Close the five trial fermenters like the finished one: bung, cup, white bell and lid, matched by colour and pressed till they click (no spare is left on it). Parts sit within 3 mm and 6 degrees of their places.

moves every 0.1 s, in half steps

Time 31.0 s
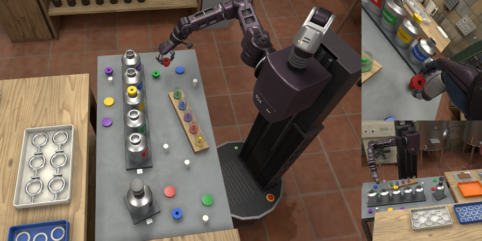C557 R490771511500600500408500461034t513515604i520562605m505562605r492534548l482534544e573706533

R473464394500478500500
R473466394500476500500r500501499l500501499
R471468394500476500500
R473470394499476498500
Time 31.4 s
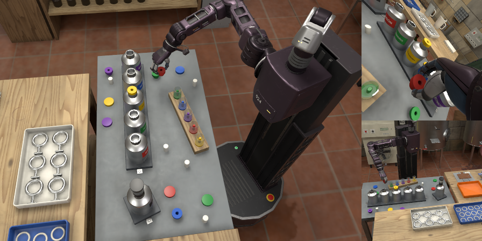C557 R485763489500600501416500446034t513515604i520562605m505562605r492535548l482535543e561703532

R473472394498476501500
R472474392498476501500
R472476392500476500500
R473476394500476500500
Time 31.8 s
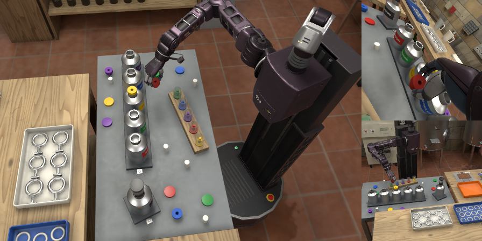C557 R479758467500600500426500433034t513515604i520562605m505562605r492535547l482535543e544700526

R472478392500476500500
R474480391498478501500
R474482391498478501500e419476438
R474482391500478500500e420472431
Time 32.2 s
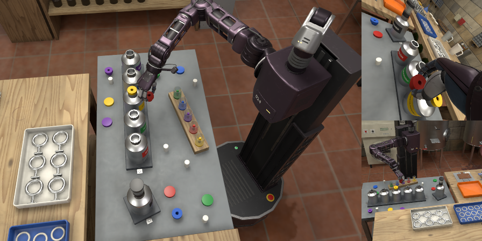C557 R474754445500600500438500421034t513515604i520562605m505562605r492535547l482535543e526695515

R472484392500480500500e423476423
R474488391500480500500e430478420
R472488392499482503500t500513498r499501499
R474490391499482503500
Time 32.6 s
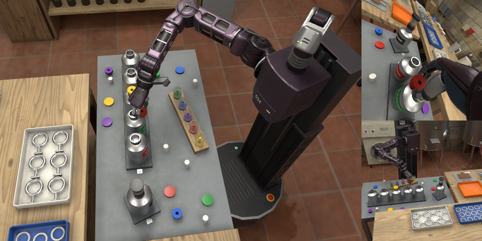C557 R468752423500600500450500413034t513515604i520562605m505562605r492536547l482535543e511690499

R476496396498484501500
R479500406500486500500
R482504427500490500500
R490508450
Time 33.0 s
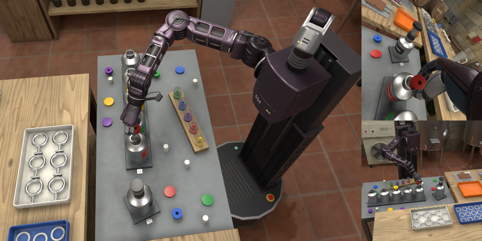C557 R463752404501600500459501409034t512515604i520562605m505562605r491536547l482535543e503691481

R496508473499498503500
R499502489
R501498497
hold
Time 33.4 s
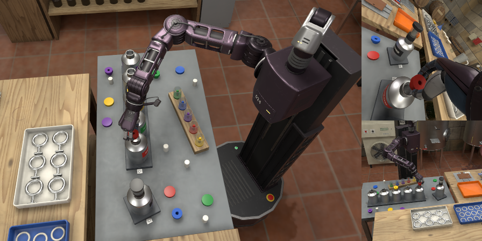C557 R462753400500600500460500408034t512515604i520562605m505562605r491536547l482535543e502691478

hold
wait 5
R505498502
hold
hold
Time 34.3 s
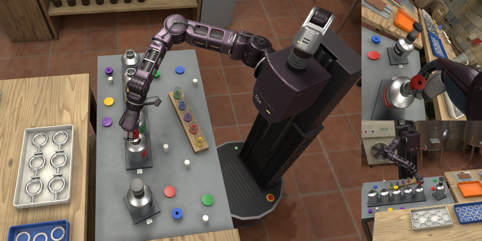C557 R462753401500600500460500408034t512515604i520562605m505562605r491536547l482535543e502691478

hold
R505514502
R509528505e502504504
R507534506
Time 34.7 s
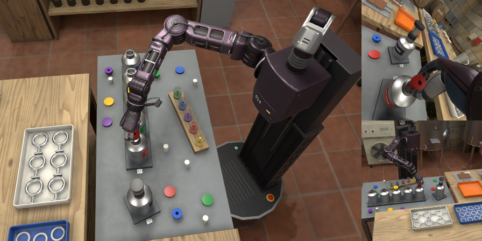C557 R463756401500600500460500408034t512515604i520562605m505562605r491536547l482535543e502692478

R505532502
R504524498
R504516498
hold
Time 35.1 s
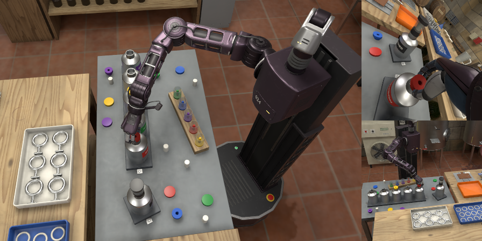C557 R463761401500600500460500408035t511515604i520562605m505563605r491536547l482535543e501694478

hold
Rt503514497m501493498
hold
hold
